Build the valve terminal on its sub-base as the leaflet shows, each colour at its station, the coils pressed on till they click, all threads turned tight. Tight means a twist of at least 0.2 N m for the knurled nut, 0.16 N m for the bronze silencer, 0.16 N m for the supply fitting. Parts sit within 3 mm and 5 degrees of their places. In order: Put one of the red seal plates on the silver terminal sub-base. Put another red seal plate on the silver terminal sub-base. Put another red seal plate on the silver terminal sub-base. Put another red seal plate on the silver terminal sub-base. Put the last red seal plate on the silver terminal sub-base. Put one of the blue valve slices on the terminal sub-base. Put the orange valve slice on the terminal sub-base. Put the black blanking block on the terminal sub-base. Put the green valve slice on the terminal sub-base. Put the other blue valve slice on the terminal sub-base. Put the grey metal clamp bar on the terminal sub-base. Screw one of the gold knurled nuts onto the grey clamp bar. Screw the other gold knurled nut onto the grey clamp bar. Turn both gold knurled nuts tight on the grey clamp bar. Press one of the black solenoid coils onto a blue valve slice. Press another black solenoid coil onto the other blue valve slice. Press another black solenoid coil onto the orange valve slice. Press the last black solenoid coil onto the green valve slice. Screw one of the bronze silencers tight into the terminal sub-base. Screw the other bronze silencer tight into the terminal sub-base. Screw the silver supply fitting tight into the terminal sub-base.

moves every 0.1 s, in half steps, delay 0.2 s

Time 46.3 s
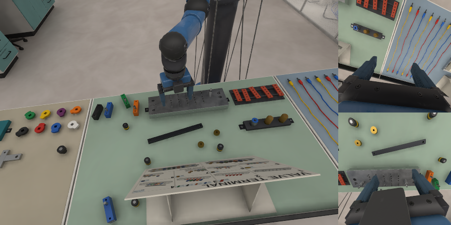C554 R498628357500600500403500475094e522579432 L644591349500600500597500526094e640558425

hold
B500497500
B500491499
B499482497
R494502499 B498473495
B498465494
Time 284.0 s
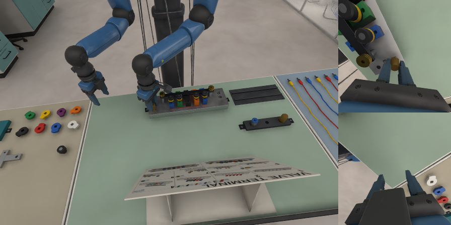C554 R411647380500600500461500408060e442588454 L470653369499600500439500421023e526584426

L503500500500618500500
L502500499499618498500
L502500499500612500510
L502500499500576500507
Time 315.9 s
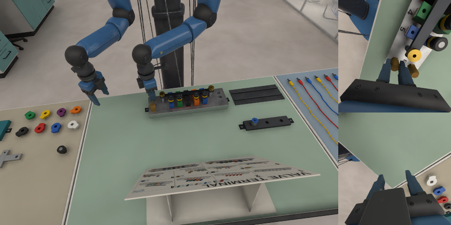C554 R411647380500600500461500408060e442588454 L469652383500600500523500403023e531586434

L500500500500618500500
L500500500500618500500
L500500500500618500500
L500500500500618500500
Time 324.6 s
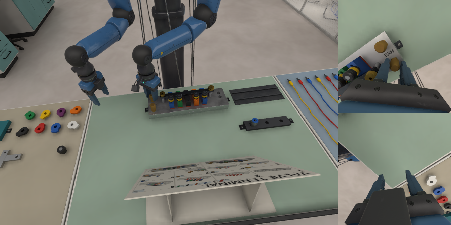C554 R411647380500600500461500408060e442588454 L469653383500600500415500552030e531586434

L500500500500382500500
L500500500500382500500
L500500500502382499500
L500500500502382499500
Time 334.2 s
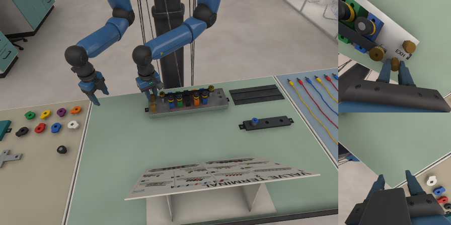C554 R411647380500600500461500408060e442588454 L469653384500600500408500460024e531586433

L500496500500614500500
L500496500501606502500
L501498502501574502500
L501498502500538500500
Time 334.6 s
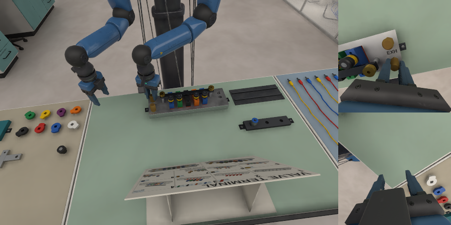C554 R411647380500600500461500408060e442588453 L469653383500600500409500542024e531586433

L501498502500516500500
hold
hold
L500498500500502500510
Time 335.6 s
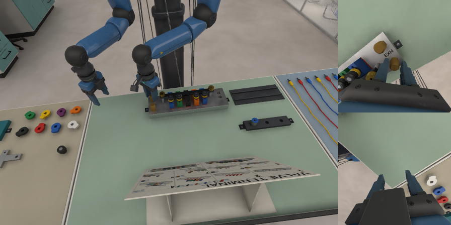C554 R411647380500600500461500408060e442588454 L469652383500600500423500564032e531586433

L501478502
L502454499500494500511
L510422498500468500500
L523400494500438500500
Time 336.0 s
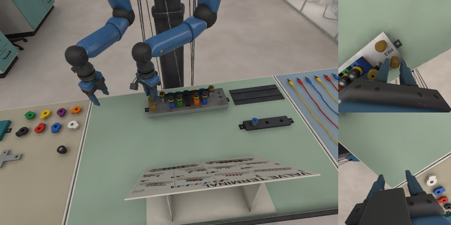C554 R411647380500600500461500408060e442588454 L469649384500600500423500564030e531586434

L546406485500416500500
L570426478502404499500
L590456471502398499500
L599482467500394497500
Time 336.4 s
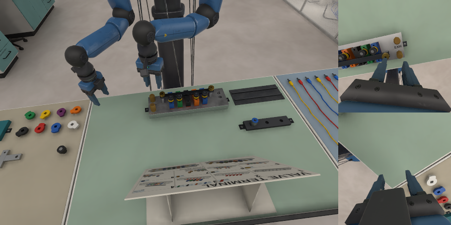C554 R411647380500600500461500408060e442588453 L476629381499600500402499519041e533587434

L600504469500390497500
L597516471502390499500
L593520472502392499500
L590522471500392497500
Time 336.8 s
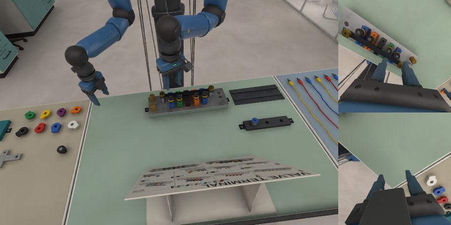C554 R411647380500600500461500408060e442588453 L497626374499600500418499443041e540588437

L588524472500390497500
L588526472499390498500
L590526471499392498500
L590524471500392497500
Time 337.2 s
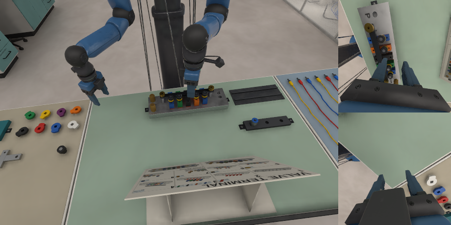C554 R411647380500600500461500408060e442588454 L516631368499600501487500401041e544588440

L590524471500390497500
L591524470499390498500
L594526471500390500500
L596526469500392500500
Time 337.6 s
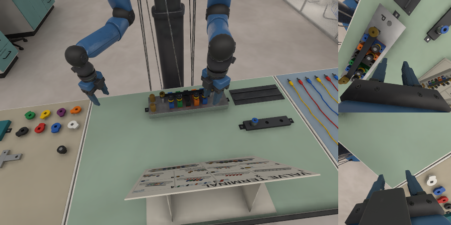C554 R411647380500600500461500408060e442588454 L536636361500600500564501423041e545588440

L602526468500392497500
L606528467500392497500
L608528466499400498500
L602528468499410498500
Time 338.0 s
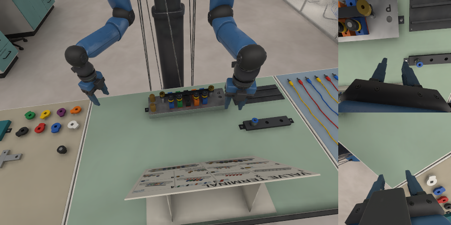C554 R411647380500600500461500408060e442588454 L557642354499600501600501494041e547588434

L578526475500434497500
L552526483500460497500
L526522492499480498500
L507516500
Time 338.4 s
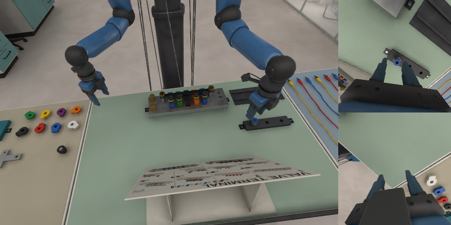C554 R411647380500600500461500408060e442588454 L576648348500600501587500550041e552586425

L500508503500500500500
hold
hold
L500510500
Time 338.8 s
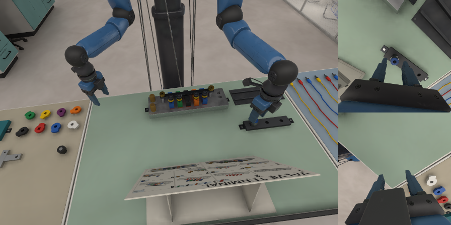C554 R411647380500600500461500408060e442588454 L578651347500600500584500554041e554585423

L498518501
L498524501
L498528501
L500522500
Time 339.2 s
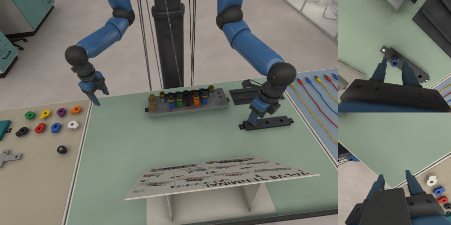C554 R411647380500600500461500408060e442588454 L578653347500600500584500554041e554585423

L500514500
L500508500
hold
hold
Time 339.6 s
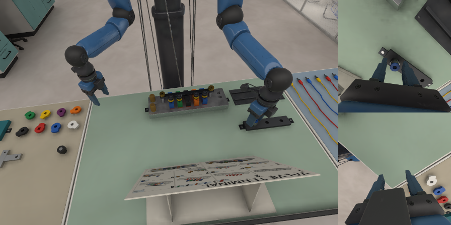C554 R411647380500600500461500408060e442588454 L578658348500600501584500554041e554585422

L500498500499500498471
hold
L500500500500500500500
hold
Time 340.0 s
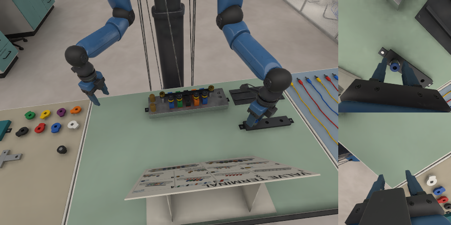C554 R411647380500600500461500408060e442588454 L578658347500600500584500554041e554585422

hold
hold
hold
hold
hold
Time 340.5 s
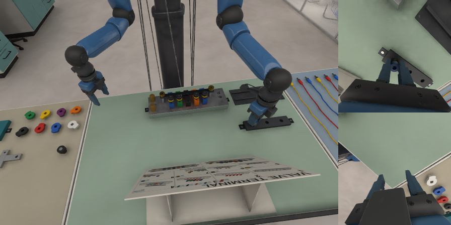C554 R411647380500600500461500408060e442588454 L578658347500600500584500554023e554585422

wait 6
L496484505500496500500
L492470513500486500500
L478470528500458500500
L465476544500428500500
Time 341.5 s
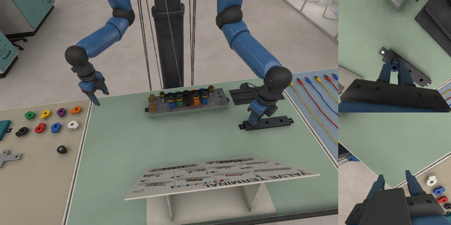C554 R411647380500600500461500408060e442588454 L577656348500600500582500557022e553585423

L459482553500408500500
L459488553500400500500
L461490549501398502500
L464490547498396501500
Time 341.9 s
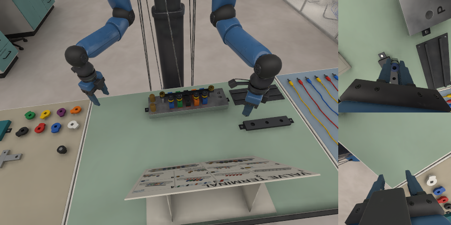C554 R411647380500600500461500408060e442588453 L570651358501600500538500592022e550588433

L464490547500394500500
L464490547500396500500
L463490548500396500500
L461490549500398500500
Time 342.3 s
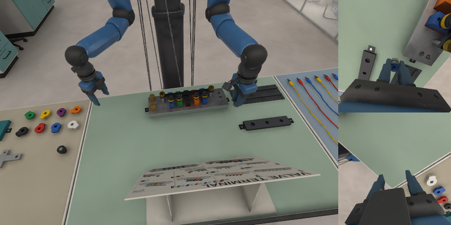C554 R411647380500600500461500408060e442588454 L562649368500600500461500592022e546588445

L461490549500402500500
L463492548498412501500
L470500541500436503500
L479508529501460502500
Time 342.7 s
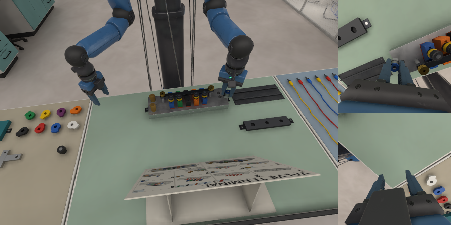C554 R411647380500600500461500408060e442588453 L554647379501600500409501541022e545588457

L489514515500480500500
L495514503500494500500
L500508500
hold
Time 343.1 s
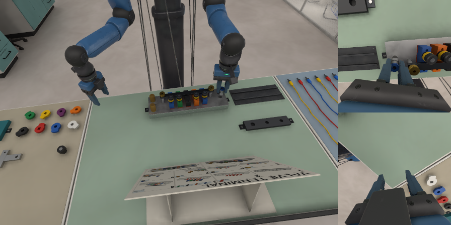C554 R411647380500600500461500408060e442588454 L550649385500600500401500515022e545587464

L500500500
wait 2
L499500496491500501500
L499498491487500502500
L500498493491500501500
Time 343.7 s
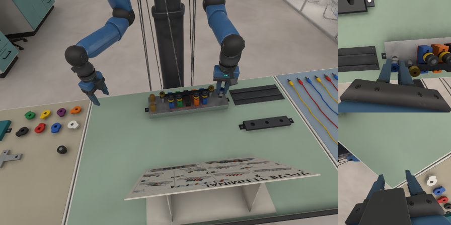C554 R411647380500600500461500408060e442588454 L550649384500600500401500516022e545587464

L500498497
L500498500498500501500
hold
L500500500
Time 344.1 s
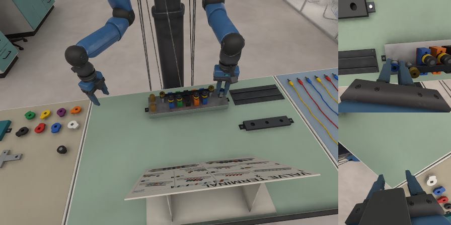C554 R411647380500600500461500408060e442588454 L549649383499600494401500516022e545586466

hold
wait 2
L500502500
L500504500
L500508503
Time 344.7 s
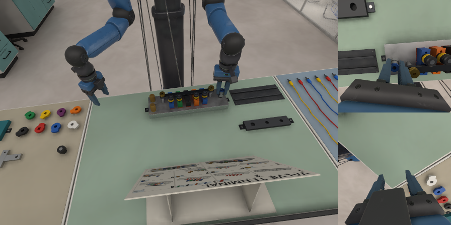C554 R411647380500600500461500408060e442588454 L549649383498600493401500516022e545586467

L500510503
L500510500
L500508500
hold
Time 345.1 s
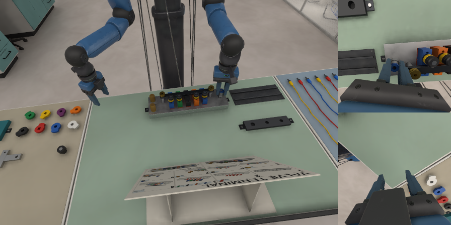C554 R411647380500600500461500408060e442588454 L549651383498600493401500516022e545586467

hold
L498502504508546497500
L496500505513594494500
L496500505511608495500
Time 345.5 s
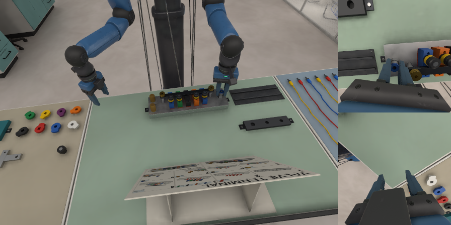C554 R411647380500600500461500408060e442588454 L549652383499600493401500516022e545586467

L495500506505608497500
L496500508502610499500
L496500508501610502500
L497500510501610502500
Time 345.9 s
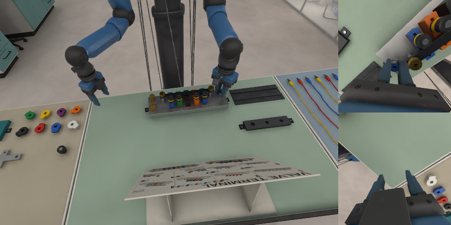C554 R411647380500600500461500408060e442588453 L549652384501600500439501580022e546587464

L497500510501610502500
L498500511503610500500
L499500513503612500500
L499500513503612500500
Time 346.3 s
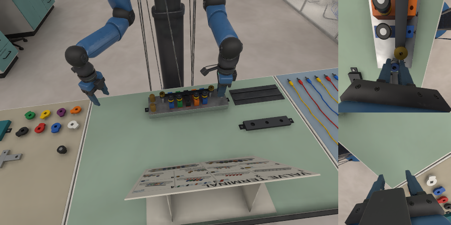C554 R411647380500600500461500408060e442588453 L549652384500600499519501598022e545586465

L501500512502610499500
L502500513502610499500
L504500512503608500500
L505500511503610500500
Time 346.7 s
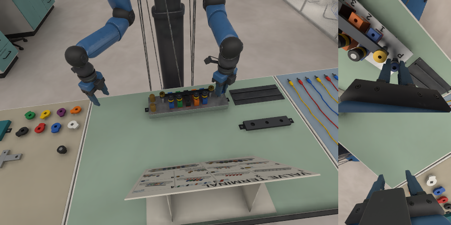C554 R411647380500600500461500408060e442588453 L549652385500600499586500551022e545586465

L505500511503610498500
L507500510503610498500
L506500508502610499500
L507500507502610499500
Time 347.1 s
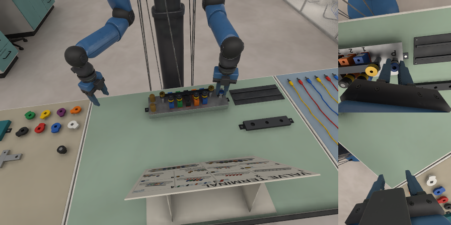C554 R411647380500600500461500408060e442588454 L550652385500600499596500470022e545586465

L507500507503610498500
L508500504500610497500
L507500503500610497500
L507498503500610497500
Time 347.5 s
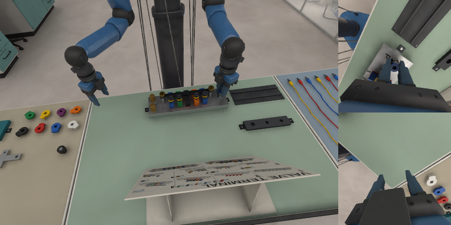C554 R411647380500600500461500408060e442588454 L550652385499600499542500409022e545586465

L506496501500610497500
L504494502500610497500
L503492500499610498500
L503492500499610498500
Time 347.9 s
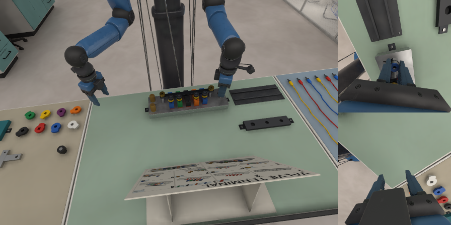C554 R411647380500600500461500408060e442588454 L550652384499600500460500408022e545587464

L500492500499604498500
L501492502499564498500
L503492500499522498500
hold
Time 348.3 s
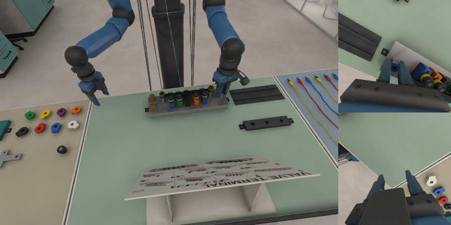C554 R411647380500600500461500408060e442588454 L550652384500600500406500466022e545587463

hold
L504494502
L504498502500498500510
L504498502500498500508
hold
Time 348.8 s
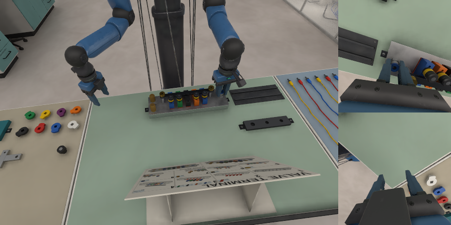C554 R411647380500600500461500408060e442588454 L550652384500600500403500476022e545587463

hold
hold
hold
L499500498499492498500
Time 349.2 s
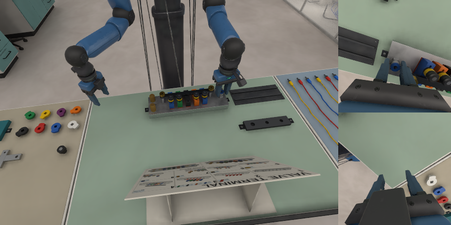C554 R411647380500600500461500408060e442588453 L550652384500600500403500476030e545587463

L498500504499450498500
L497500510500406500500
L497500507500386500500
L500500503500382500500
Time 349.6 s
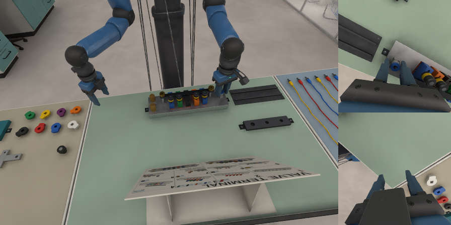C554 R411647380500600500461500408060e442588454 L550652384500600500413500451030e545587464

L501500502500382500500
L500500500500384500500
L500500500500382500500
L500498500500382500500
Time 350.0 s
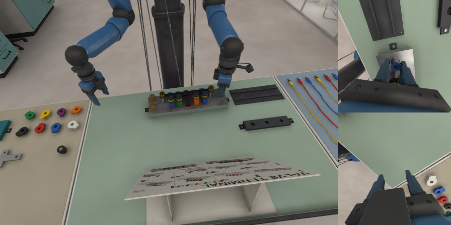C554 R411647380500600500461500408060e442588454 L550652385500600500483500401030e545586465

L500498500500382500500
L500500500500382500500
L500500500500382500500
L500500500500382500500
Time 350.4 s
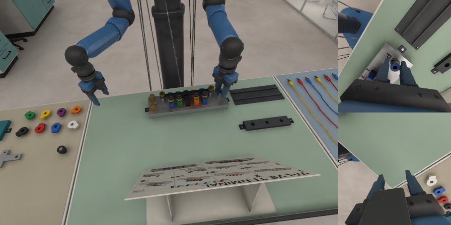C554 R411647380500600500461500408060e442588454 L550652385500600500566500425030e545587465

L500500500500384500500
L500500500500384500500
L500498500500382500500
L500498500500382500500
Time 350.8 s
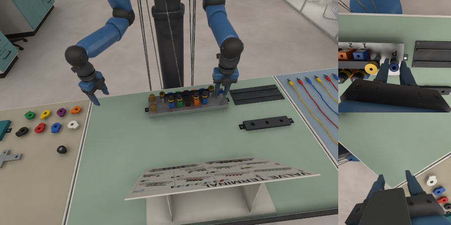C554 R411647380500600500461500408060e442588454 L550652385500600500600500505030e545587464

L500500500500382500500
L498500501500382500500
L500500500500384500500
L500500500499384498500
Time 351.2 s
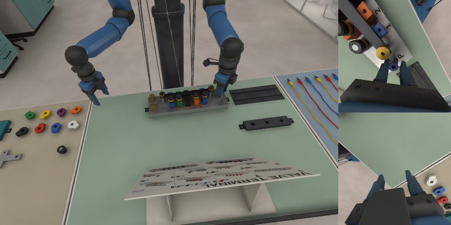C554 R411647380500600500461500408060e442588454 L550652385500600501558499581030e545587464

L500500500499382498500
L501498502498382501500
L501498502498382501500
L500500500500382500500
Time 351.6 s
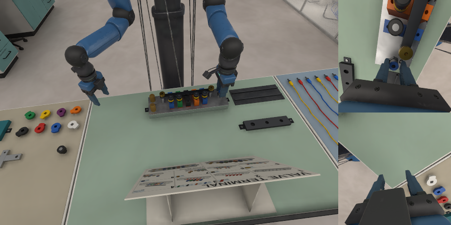C554 R411647380500600500461500408060e442588454 L550652385500600500473500596030e545587464

L500500500500382500500
L500500500500390500482
L498500501500424500500
L500500500500464500500
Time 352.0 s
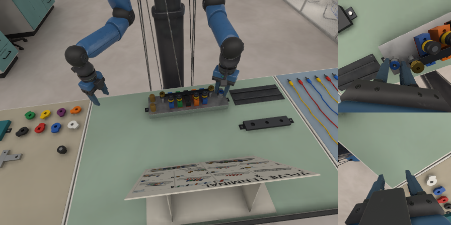C554 R411647380500600500461500408060e442588454 L550652385500600500408500540030e545586465

L500500500500486500500
hold
hold
hold
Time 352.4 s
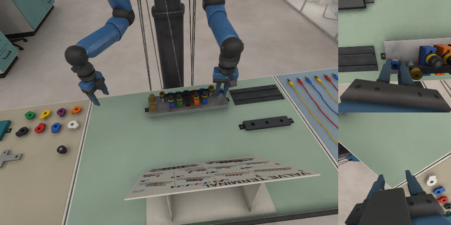C554 R411647380500600500461500408060e442588454 L550652385500600500401500513023e545586465

hold
L500500500500550500500
L500500500500600500500
L500500500500616500500
L498500501500618500500
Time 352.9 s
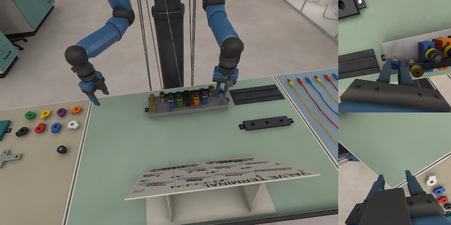C554 R411647380500600500461500408060e442588454 L550652385500600500408500539022e545586465

L497500502500620500500
L497500502500618500500
L495500503500618500500
L495500506500618500500
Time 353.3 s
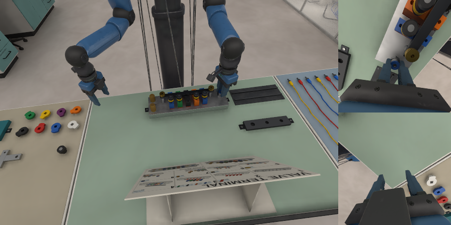C554 R411647380500600500461500408060e442588453 L550652385500600500472500596022e545587464

L495500506500620500500
L496500508503620500500
L495500511503618500500
L495500511503618500500
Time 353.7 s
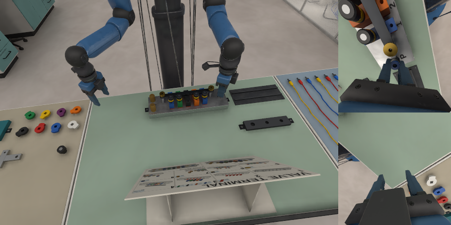C554 R411647380500600500461500408060e442588453 L550652384500600499558500582023e545587464

L496500512503618500500
L499500513503618500500
L499500513503618498500
L502500513503618498500
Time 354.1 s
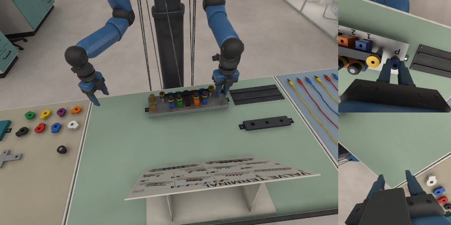C554 R411647380500600501461500408060e442588453 L550652383500600499600500506022e545587464

L502500513503618498500
L504500512503618498500
L505500511503620498500
L505500511500620497500
